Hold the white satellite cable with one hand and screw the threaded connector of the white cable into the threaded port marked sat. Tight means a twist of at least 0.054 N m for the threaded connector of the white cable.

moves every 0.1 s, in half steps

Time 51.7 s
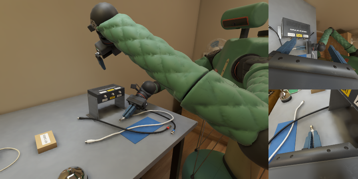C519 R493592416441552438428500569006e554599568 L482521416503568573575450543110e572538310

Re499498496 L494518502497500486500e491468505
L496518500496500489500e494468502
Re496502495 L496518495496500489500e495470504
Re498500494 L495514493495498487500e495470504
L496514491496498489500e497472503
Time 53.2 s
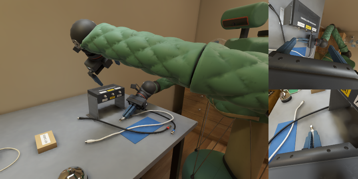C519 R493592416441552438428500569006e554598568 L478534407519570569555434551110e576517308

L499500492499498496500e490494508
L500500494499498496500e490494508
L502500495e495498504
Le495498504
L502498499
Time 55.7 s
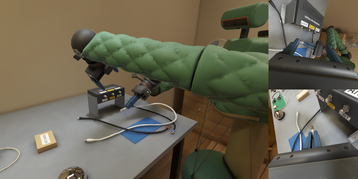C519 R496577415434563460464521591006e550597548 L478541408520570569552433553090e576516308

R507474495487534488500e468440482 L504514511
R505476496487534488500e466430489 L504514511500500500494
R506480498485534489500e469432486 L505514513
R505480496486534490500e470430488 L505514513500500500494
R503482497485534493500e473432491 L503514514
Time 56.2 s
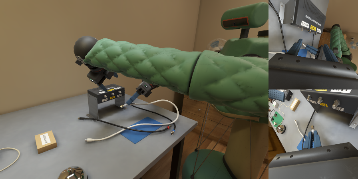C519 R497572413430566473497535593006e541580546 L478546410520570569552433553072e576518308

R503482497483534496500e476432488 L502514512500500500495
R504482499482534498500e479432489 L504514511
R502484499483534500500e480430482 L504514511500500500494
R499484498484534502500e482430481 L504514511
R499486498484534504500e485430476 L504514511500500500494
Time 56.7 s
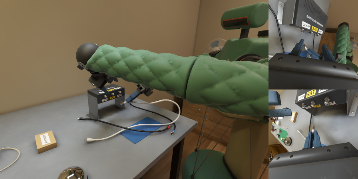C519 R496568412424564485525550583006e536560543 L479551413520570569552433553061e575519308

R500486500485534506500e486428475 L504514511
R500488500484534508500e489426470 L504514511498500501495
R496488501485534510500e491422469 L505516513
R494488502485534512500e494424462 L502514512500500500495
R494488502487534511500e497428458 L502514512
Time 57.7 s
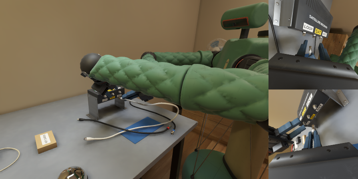C519 R491564413414546522551575542006e533530527 L479559418520570569553433552038e573521309

R483494517496522512500 L502506506
R484494519498512507500 L502504506
R490496514499504503500
L503498503500498500497
hold
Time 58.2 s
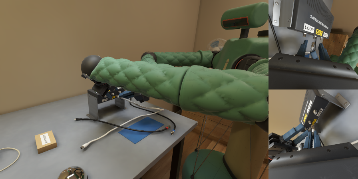C519 R488564416414541531550579535006e533531525 L479561419520570569552433553038e573521309

hold
hold
hold
hold
R503496501
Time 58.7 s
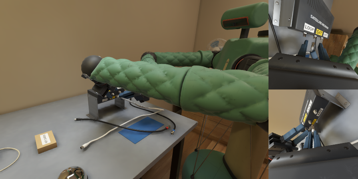C519 R488564416414541531550579535006e533531525 L479561419520570569552433553035e573521309

hold
L504494505
L506492504
hold
L503496501
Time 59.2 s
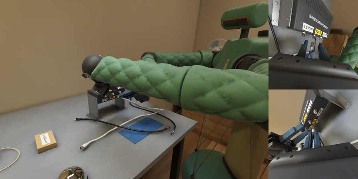C519 R488564416414541531550579535006e533531525 L480560419520570569552433553035e573521309

hold
hold
hold
hold
hold
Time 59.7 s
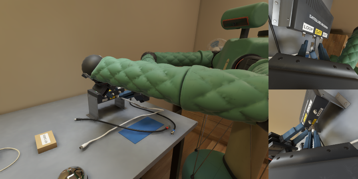C519 R488564416414541531550579535006e533531525 L480560419520570569552433553035e573521309

hold
hold
R501496504503496503500
R498496505505490507500
R496496508508486510500
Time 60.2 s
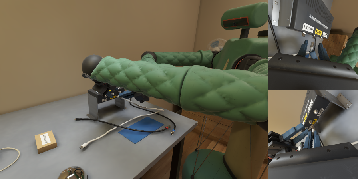C519 R488564416412539528547579538006e533529526 L480560419520570569552433553035e573521309

R496494508508486510500
R498494507507486508500
R500496504507488506500
hold
R501496504503498501500
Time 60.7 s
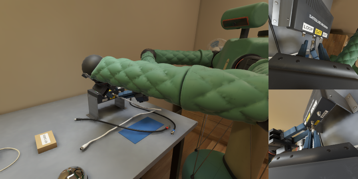C519 R487564417407531521538580547006e533526530 L480560419520570569552433553035e573521309

hold
hold
hold
hold
hold
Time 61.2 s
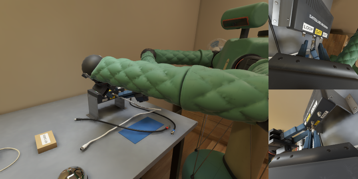C519 R487564418407531521538579548006e533525531 L480560419520570569552433553035e573521309

hold
hold
R501496502
R499496503
hold
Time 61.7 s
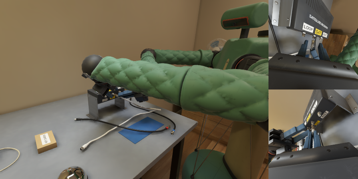C519 R486564418407531521538579548006e533525531 L480560419520570569552433553035e573521309

R498498505
hold
R498496505
R500496504
R500496506
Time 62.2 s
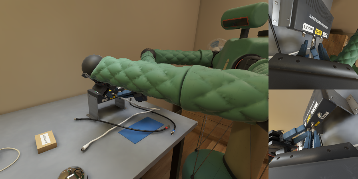C519 R485564418407531521538579548006e533525531 L480560419520570569552433553035e573521309

R500496504
R498496505
R498496505
R498496507
hold
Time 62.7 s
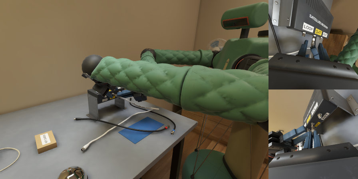C519 R485564419407532521538579548006e533525532 L480560419520570569552433553035e573521309

R503496501
hold
L503496501
hold
hold
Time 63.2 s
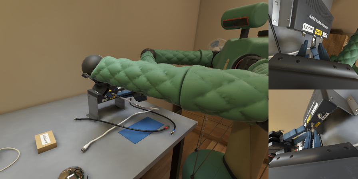C519 R485564419407532521538579548006e533525532 L480560419520570569552433553035e573521309

hold
R500498504
hold
R501496502
R501496502
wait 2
L503502507497504499494
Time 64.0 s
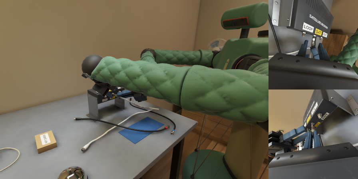C519 R485564419407532521538579548006e533525532 L480560419520570569552433553035e573521309

L503506514494508496487
L503510520493510492500
R500496504 L503512520493510492489
L504512518493508494500
L506510515
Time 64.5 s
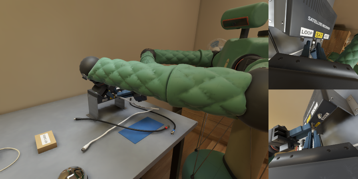C519 R485564419407532521538579548006e533525532 L480564423529572563552433553022e567521314

R501496502 L507506512497502499500
L505504509
hold
hold
hold
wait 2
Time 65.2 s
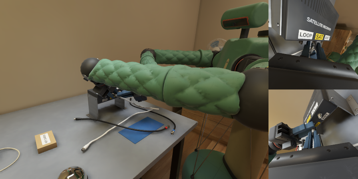C519 R485564419407532521538579548006e533525532 L481565424530572562552433553022e566521315

R500498504
hold
R501496504
hold
L503496501
L503496501500500500478
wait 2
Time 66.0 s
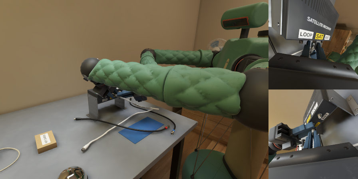C519 R485564419407532521538579548006e533525532 L481565424530572562552433553013e566521315

hold
hold
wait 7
L501496504489500511500
L501496504478500521500
L501498502475500524500
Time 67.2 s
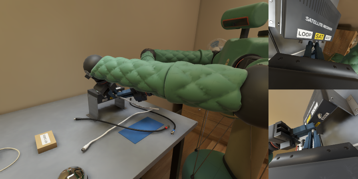C519 R485564419407531521538579548006e533525532 L480566424524579556557442558012e567519315

L501496502475502524500
L501496502475502524500e498476505
L501496502476500526500
L501496502478500525500
L501496502475500524500
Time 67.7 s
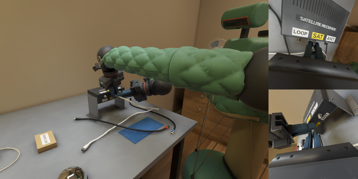C519 R485564419407532521538579548006e533525532 L480566424505593537567469568012e568512315

L501496502475500524500
L501496502475502524500
L501496502477502524500
L501496502477500524500e492482512
L501496502475500524500
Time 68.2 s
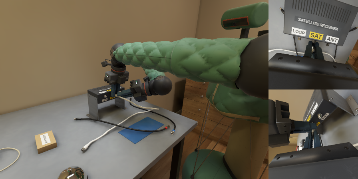C519 R485564419407532521538579548006e533526532 L480566423481597513570504571011e567506317

L501496502475500524500
L501496502475502524500
L501496502479502523500
L501496502486500514500
hold
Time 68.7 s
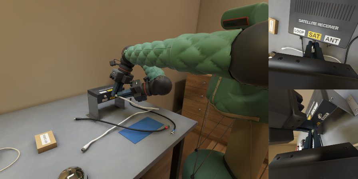C519 R485564419407532521538579548006e533526532 L479566423462592493567532567011e565502320

hold
L501496502500500500510
L501496502501500502508
hold
hold
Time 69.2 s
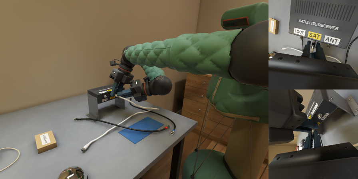C519 R485564419407532521538579548006e533526532 L479566423461592494566533567019e565502319

L503496503501500497500
L505496502514500486500
L505498502528500472500
L503498503546500453500e507534485
L505498507560500439500
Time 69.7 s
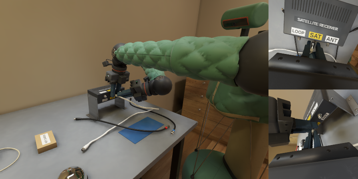C519 R485564419407532521538579548006e533526532 L480566424487598518570497571019e567506317

L507496506567500434500
L507496506571500433500
R500496504 L507492506571500433500e482572504
L507492506571500433500e478574510
L505492507570500431500e471580519
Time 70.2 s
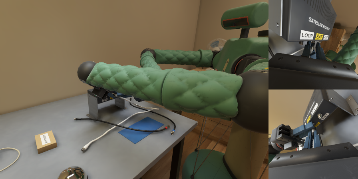C519 R485564419407532521538579548006e533525532 L481565425539559571543420543019e566522315

L504492505569500434500
L503492503557500447500
L503494501541500461481
R501496504 L505494502522500479500
hold
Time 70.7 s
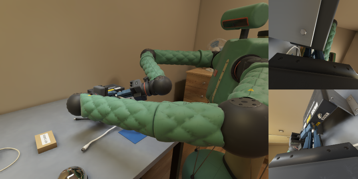C519 R485564419407532521538579548006e533526532 L481564425552512585509401509012e563537318

hold
L503496503498502501500
L503496503486502514500
L503498503470500528500
L503500503453500545500e503446497
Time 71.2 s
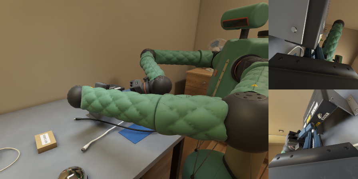C519 R485564419407532521538579548006e533526532 L481565425550527582519404520012e563534317

L503500501439500559500
L500500500433502566500
L500500500433502568500
L499498498435502567500e508432504
L499498498435502565500
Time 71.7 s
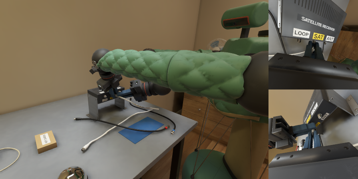C519 R485564419407531521538579548006e533525532 L480566424508591540566465567011e567514315

L499496498435502565500
L497494499436502562500
R499498503 L500494500449502551500
L501492502465502537510
L501492502482502520508
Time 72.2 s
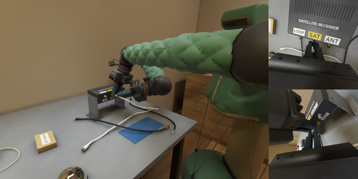C519 R485564419407532521538579548006e533526532 L479566423464593496567529568011e566502319

hold
R501496504
L505498502503500497500
R501496504 L505498502514500486500
L503498503529500470500e505520490
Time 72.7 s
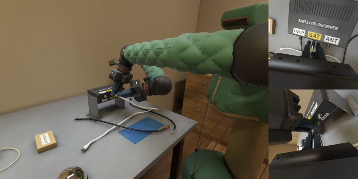C519 R485564419407532521538579548006e533526532 L479566423468595500569523569019e566502319

L506500504546500453500
L507498506560500439500
L507498506567500434500
L505494507571500433500
R500496504 L507494506571500433500e482570504
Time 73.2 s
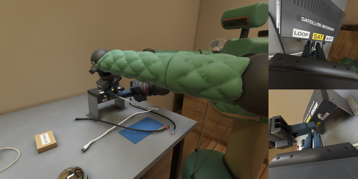C519 R485564419407532521538579548006e533526532 L480566424521582553560447560019e567515315

L507492506572500430500
L505490507568500432500
L504492505567500434500
L503494503556500445500
L505494502541500461500
